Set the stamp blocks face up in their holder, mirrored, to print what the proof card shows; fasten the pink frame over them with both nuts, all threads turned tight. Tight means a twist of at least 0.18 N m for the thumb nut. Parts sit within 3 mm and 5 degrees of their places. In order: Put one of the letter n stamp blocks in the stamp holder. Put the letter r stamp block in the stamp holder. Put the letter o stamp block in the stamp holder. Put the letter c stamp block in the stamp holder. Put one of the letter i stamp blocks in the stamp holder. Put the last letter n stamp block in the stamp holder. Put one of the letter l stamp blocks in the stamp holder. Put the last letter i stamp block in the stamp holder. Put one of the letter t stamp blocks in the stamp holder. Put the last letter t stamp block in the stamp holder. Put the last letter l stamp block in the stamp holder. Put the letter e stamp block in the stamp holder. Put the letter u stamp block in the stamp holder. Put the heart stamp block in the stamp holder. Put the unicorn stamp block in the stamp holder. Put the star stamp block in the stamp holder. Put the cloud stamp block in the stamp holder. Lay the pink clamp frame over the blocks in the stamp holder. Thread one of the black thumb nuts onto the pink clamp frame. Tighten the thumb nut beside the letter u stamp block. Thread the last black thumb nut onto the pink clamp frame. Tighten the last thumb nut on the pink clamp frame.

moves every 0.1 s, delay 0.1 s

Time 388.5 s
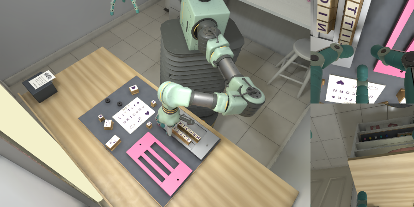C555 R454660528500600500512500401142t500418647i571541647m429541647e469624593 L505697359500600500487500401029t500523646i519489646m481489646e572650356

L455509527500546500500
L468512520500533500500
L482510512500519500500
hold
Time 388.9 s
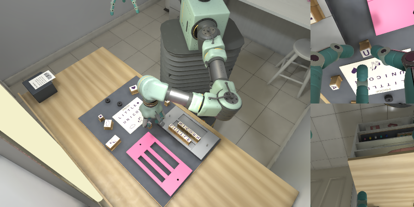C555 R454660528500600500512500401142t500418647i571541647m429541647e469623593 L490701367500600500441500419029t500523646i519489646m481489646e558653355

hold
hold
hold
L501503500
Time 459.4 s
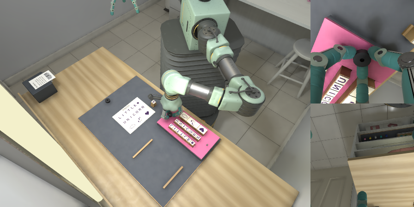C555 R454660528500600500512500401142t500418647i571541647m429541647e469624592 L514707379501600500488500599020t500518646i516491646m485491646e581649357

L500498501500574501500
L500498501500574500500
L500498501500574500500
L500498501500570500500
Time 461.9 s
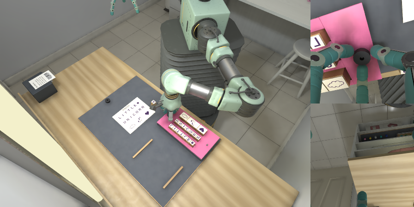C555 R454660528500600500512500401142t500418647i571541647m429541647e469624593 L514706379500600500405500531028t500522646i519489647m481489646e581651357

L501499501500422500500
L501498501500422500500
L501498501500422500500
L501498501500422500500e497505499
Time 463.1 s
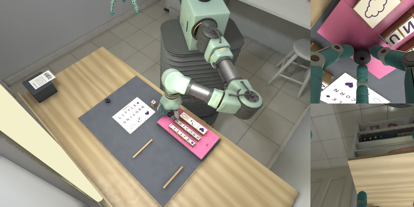C555 R454660528500600500512500401142t500418647i571541647m429541647e469624592 L514706379500600500568500427028t500522646i519488647m481489646e580654357

L501500501500425500500t500497500i497502500m503501500
L501500501500440500500t500496500i496503500m504502500
L501501501500460500500i496503500
Lt500501500i496503500m504502500
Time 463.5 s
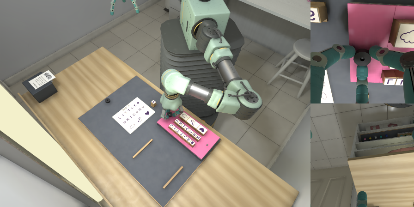C555 R454660528500600500512500401142t500418647i571541647m429541647e469624592 L514706379500600500600500490023t500520646i517491647m483490647e580655357

L501500501500498500500t500499500i497501499m502501499e498503500
L501499501500523500500t500495498i493503496m506504497e497502500
L501499501500547500500t500491497i489505494m510506495
L501499501500564500500i489506494m511506494
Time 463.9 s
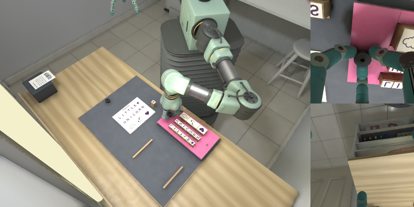C555 R454660528500600500512500401142t500418647i571541647m429541647e469624592 L514706379500600500597500476021t500519646i515491646m484491646e580655357

L501499501500572500500i490506495
L500498501500574500500t500493497m511505495
L500498501500574500500e498497501
L500498501500574500500
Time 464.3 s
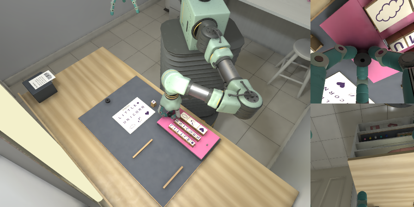C555 R454660528500600500512500401142t500418647i571541647m429541647e469624592 L514706379500600500549500413020t500519646i515492646m484491646e580654357

L500498501500574500500
L500498501500574500500
L500498501500574501500e499498499
L501499501500574501500
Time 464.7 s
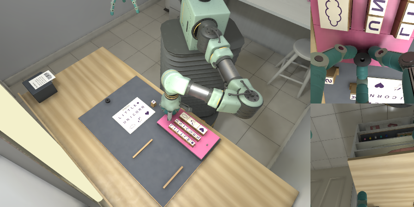C555 R454660528500600500512500401142t500418647i571541647m429541647e469624592 L514706379500600500468500405020t500519646i516492646m485491646e580653357

L501499501500574501500
L501498501500574500500
L500498501500574500500e496497499
L500498501500574500500
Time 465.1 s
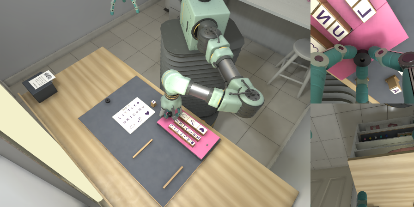C555 R454660528500600500512500401142t500418647i571541647m429541647e469624592 L514707379500600500409500459020t500518646i516492646m485491646e581651357

L501498501500574501500
L501498502500574501500
L501498502500574500500e498498499
L501498502499574500500
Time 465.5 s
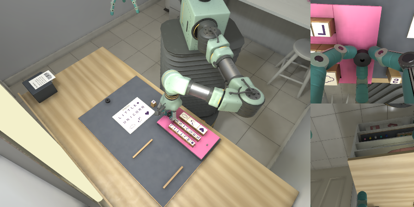C555 R454660528500600500512500401142t500418647i571541647m429541647e469624592 L514707379500600500409500540020t500518646i516492646m485491646e581650357

L501498501500574500500
L501498501500574500500
L501498501500574500500e499499499
L501498501500574500500m511504495
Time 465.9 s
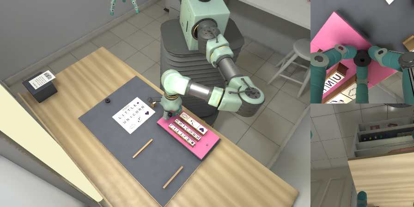C555 R454660528500600500512500401142t500418647i571541647m429541647e469624593 L514707379500600500468500595020t500518646i516492646m485491646e580649357

L501498501500574500500
L501498501500574500500
L501498501500574500500
L501498501500574500500e499499499
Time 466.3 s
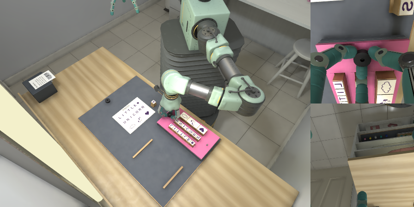C555 R454660528500600500512500401142t500418647i571541647m429541647e469624592 L514707379501600500549500587020t500518646i516492646m485490646e580648357

L501498501500570500500
L501498501500551500500
hold
hold
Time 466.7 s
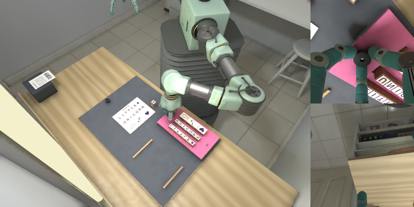C555 R454660528500600500512500401142t500418647i571541647m429541647e469624592 L514707379501600500591500541020t500518646i516492646m485490646e581648357

hold
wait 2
L501498501500498501500t500496499i495502498m505503498
L501497501500493501500t500501500i499500500m501500500
L501496501500472500500t500501500i501499500m499499500
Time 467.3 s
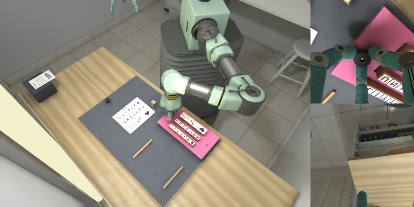C555 R454660528500600500512500401142t500418647i571541647m429541647e469624592 L514707379500600500592500540021t500519646i516492646m485490646e581648358

L501495501500450500500t500503500i502499500m498499500
L500495501500432500500
L501496501500425500500t500501500e497506499
L501498501500423500500e497507499
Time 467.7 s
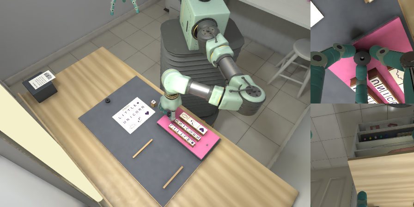C555 R454660528500600500512500401142t500418647i571541647m429541647e469624592 L514706379500600500558500582026t500522646i518491647m483489647e581648357

L501498501500422500500i501499500m499500500
L501499501500422500500t500501500
L501499501500422500500i501499500
L501499501500422500500m499500500
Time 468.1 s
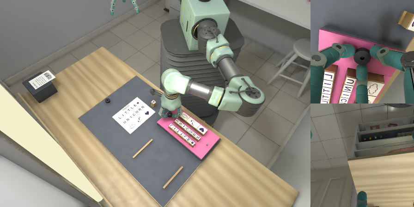C555 R454660528500600500512500401142t500418647i571541647m429541647e469624592 L514705379500600500474500597027t500522646i519490647m482489647e581650357

L501498501500422500500i500499500e497504499
L501498501500422500500i500499500m499500500
L501498501500422500500
L501499501500422500500e497506498
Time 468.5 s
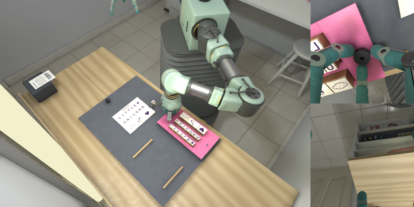C555 R454660528500600500512500401142t500418647i571541647m429541647e469624592 L514705379500600501409500542028t500522646i519489647m481489647e581651357

L501499501500422500500
L501499501500422500500
L501498501500422500500
L501498501500422500500
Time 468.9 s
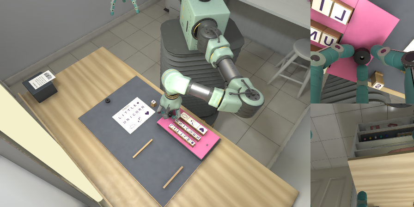C555 R454660528500600500512500401142t500418647i571541647m429541647e469624592 L514706379500600501410500457029t500522646i519489647m481489647e581652357

L501498501500422500500e496504498
L501499501500422500500
L500499501500422500500
L500498501500422500500
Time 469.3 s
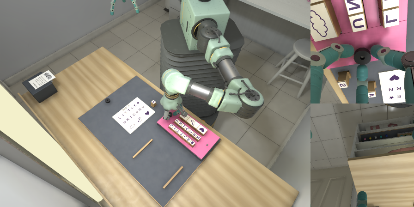C555 R454660528500600500512500401142t500418647i571541647m429541647e469624592 L514705379500600500476500403029t500522646i519489647m481489647e581653357

Re499500499 L501498501500422499500e496505499
L501498501500421500500
L501499501500421500500
L501500501500422500500
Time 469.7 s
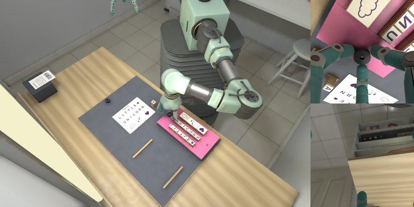C555 R454660528500600500512500401142t500418647i571541647m429541647e469624592 L514705379500600500560500420029t500522646i519489647m481489647e580655357

L501500501500425500500t500496500i496502500m504502500
L500500501500441500500t500495500i495503500m505503500
L500501501500460500500
Lt500500501i499500500
